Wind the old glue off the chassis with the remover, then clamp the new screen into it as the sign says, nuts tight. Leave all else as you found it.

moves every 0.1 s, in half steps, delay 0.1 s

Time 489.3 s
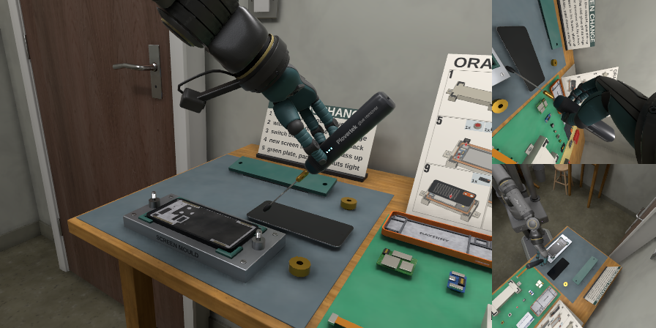C521 R524534352550579466555500583021t512522604i520555605m505555605e440458294

hold
hold
hold
hold
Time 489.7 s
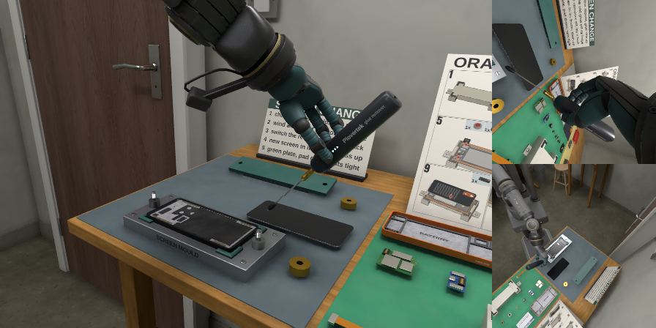C521 R525534352550579466555500583021t512522604i520555605m505555606e441459294

hold
hold
hold
hold
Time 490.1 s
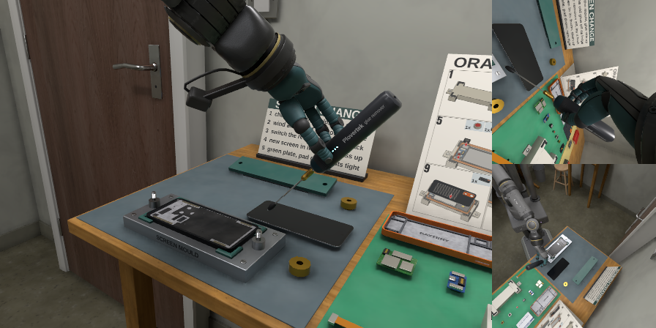C521 R525534352551579466555500583021t512522604i520555605m505555606e441459294

hold
hold
R480496507498488510500
R458492517496478520500
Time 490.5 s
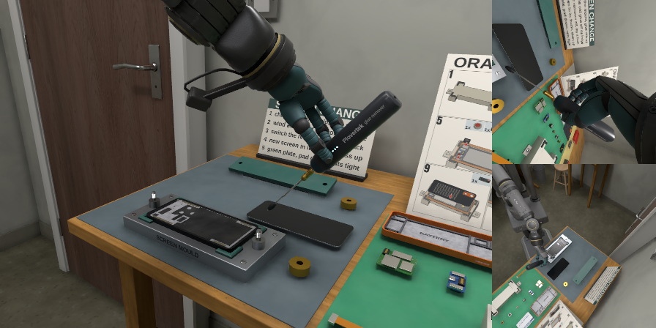C521 R525534352550579466555500583021t512522604i520555605m505555606e441459294

R440488524495468526500
R434486526494466528500
R433486528496464529500
R433486530495464531500
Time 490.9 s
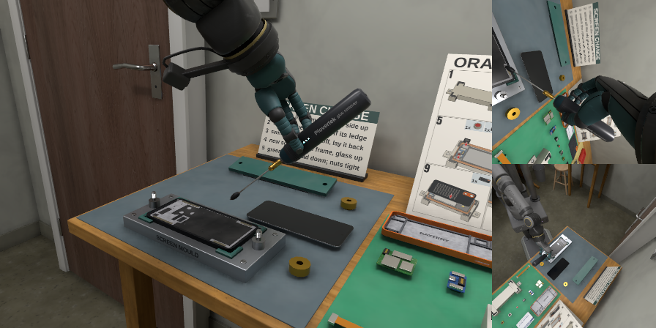C521 R515532357544586472539510592021t512522604i520555605m505555606e439457291

R432486532495462531500
R432486532495462531500e516502487
R433488530495462531500
R433488528494464530500
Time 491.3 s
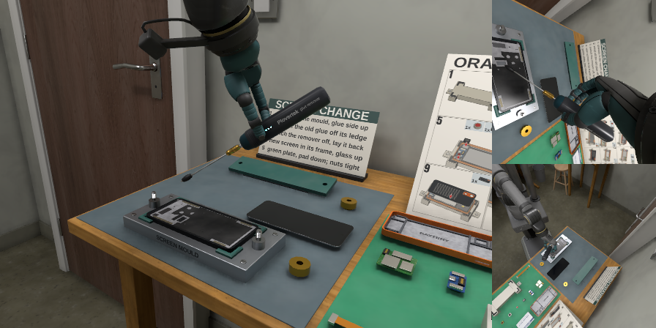C521 R504531362535591478518516597021t512522604i520555605m505555606e440457289

R433490530493464532500
R433494530494464530500
R433508530495464531500t502516495i498492497m500491496
R433524528495464531500
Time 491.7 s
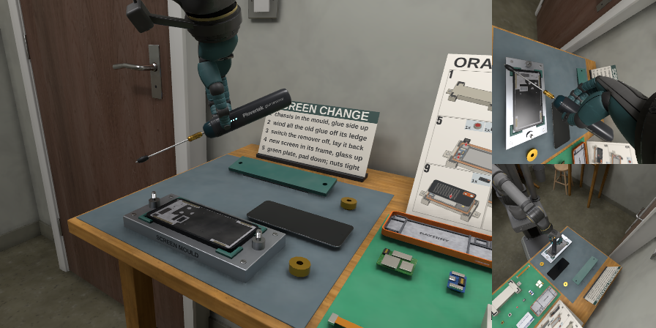C521 R490529368520596481490521597021t512522604i520555605m505555606e444458288

R433542530495464531500
R433556530494464530500
R433562530494464530500
R435564531494464530500
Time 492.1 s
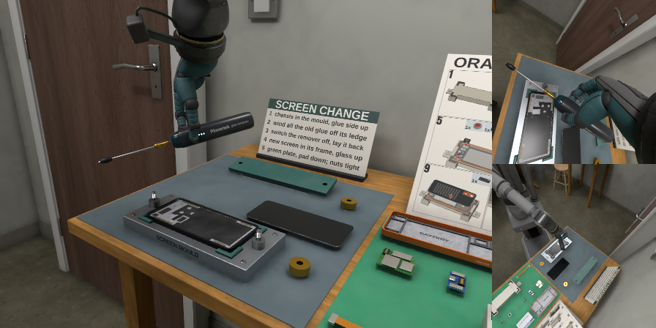C521 R480535373508598482468520593021t512521604i519555605m505555605e453463291

R435564531495464531500
R435566531495464531500
R433566530496464529500
R433564530494464528500
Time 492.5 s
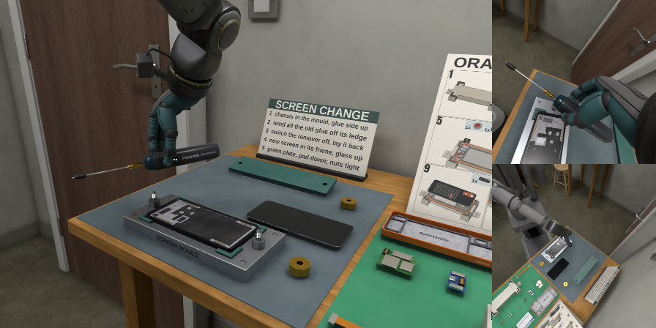C521 R466548380493597478443514581021t512521604i519555605m505555605e464472298

R433564530494466528500
R435564531494466528500
R443562526496470524500
R456560520498476519500
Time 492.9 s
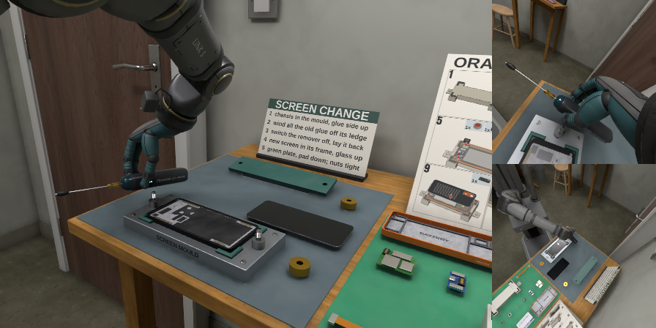C521 R454560385481594472425505566021t512521604i519555605m505555605e470486309

R476550511
R489540504499494506500
R498524499
R501510498500500500500
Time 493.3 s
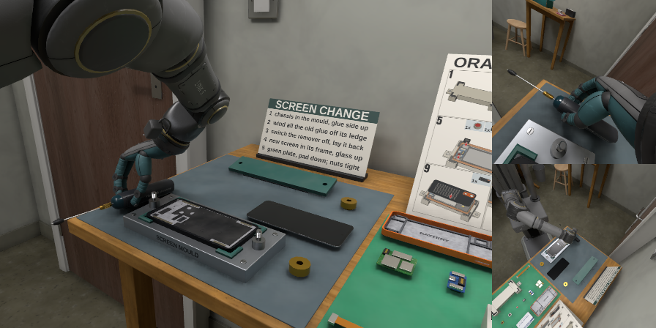C521 R449568387477593470420500560021t512521604i519555605m505555605e471496316

hold
hold
hold
hold
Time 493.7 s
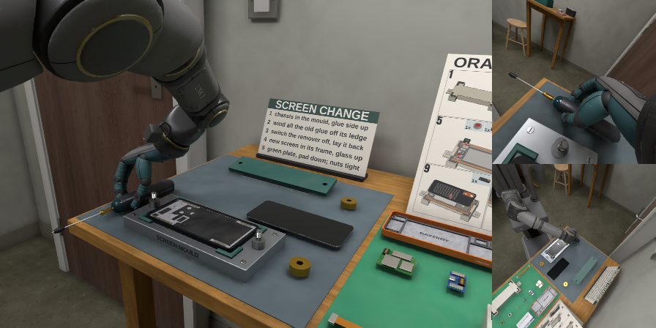C521 R449569387478593470420500560021t512521604i519555605m505554605e471497316

Rt501512497i500495499m500495498
Rt500504500i500499500m500498500
Rt500499500i500501500m500501500
R501500498t500499500i500501500m500501500
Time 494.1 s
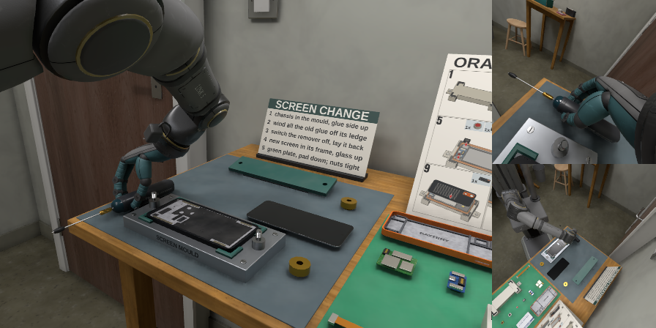C521 R449569387478593470420500560023t512520604i519555605m505555605e471496316

Rt500498500i500502500m500502500
Rt500498500i500502500m500502500
Rt500497500i500504500m500504500
Ri500502500m500503500
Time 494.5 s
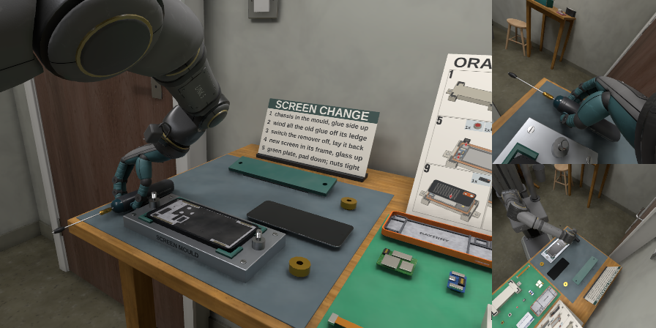C521 R449569387478593470420500560028t512518604i519558605m505558605e471497316

Rt500499500i500502500m500503500
Ri500502500m500502500
Rt501505500i501498500m500497500
Rt501506500i501496500m500495500
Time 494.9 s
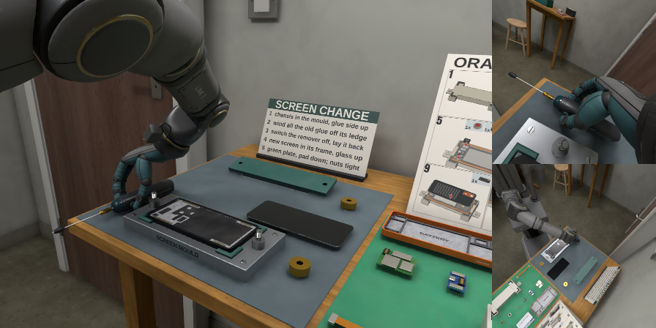C521 R449569387478593470420500560032t512516604i519560605m505561605e471497316

hold
Rt500502500i500496500m500495500
Ri499500500m500499500
Rt500508499i499498500m500497499
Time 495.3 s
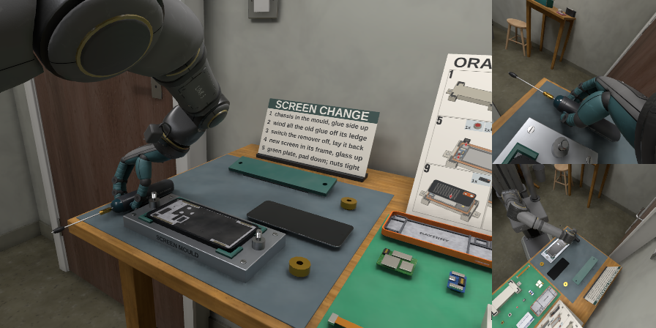C521 R449569387478593470420500560025t513519605i520557605m505557606e471497316

Rt501514497i499496499m500495498
Rt501516495i499494498m500494497
Rt501514496i499493498m500493497
Rt501514496i499492498m499491497
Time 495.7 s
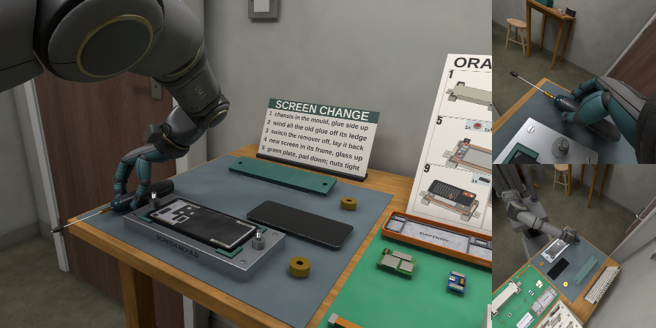C521 R449569387478593470420500560021t513523604i520557605m506556605e471497316

hold
hold
hold
hold
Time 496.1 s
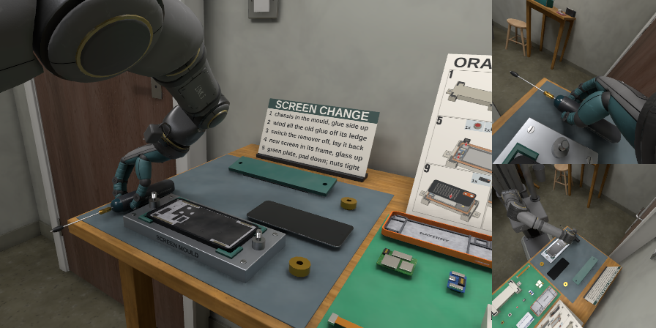C521 R449569387478593470420500560021t513522604i520556605m505555605e471497316

Rt501510498i500495499m500495499
Rt500503500i500498500m500498500
Rt500499500i500501500m500501500
Rt500499500i500502500m500502500
Rt500499500i500503500m500503500
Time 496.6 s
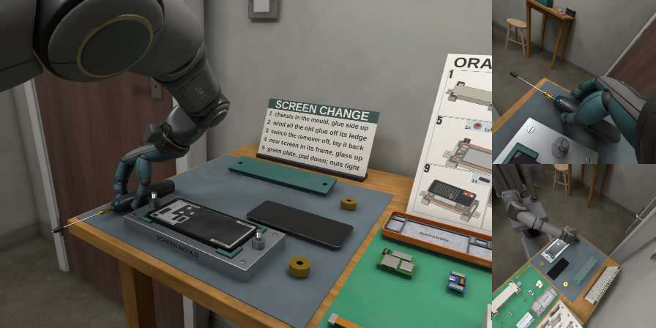C521 R449569387478593470420500560024t513520605i520557605m505556605e471497316

Rt500499500i500503500m500503500
Rt500495500i500506500m500507500
Rm500508500
Rm500506500
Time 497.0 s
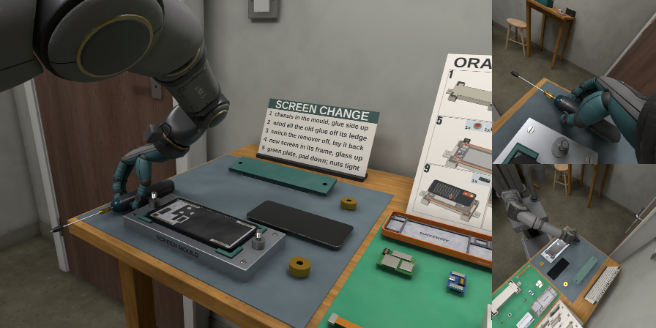C521 R449569387478593470420500560032t512517605i520561605m505561605e471497316

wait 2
Rm501501500
R500498500
R501492498m501500500
R501482498m500499500
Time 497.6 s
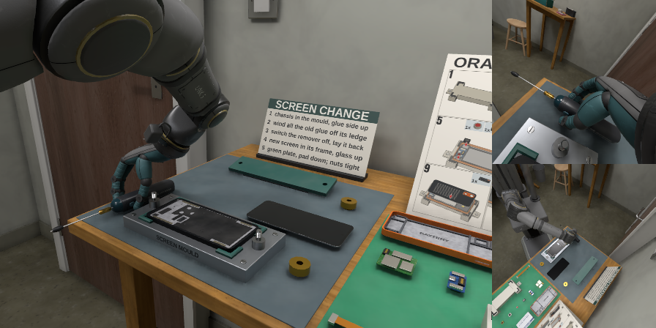C521 R449569387478593470420500560038t512514605i520564605m506566605e471497316

R503460497
R507442494500502500500
R526434485504512495500
R548440470508522491500
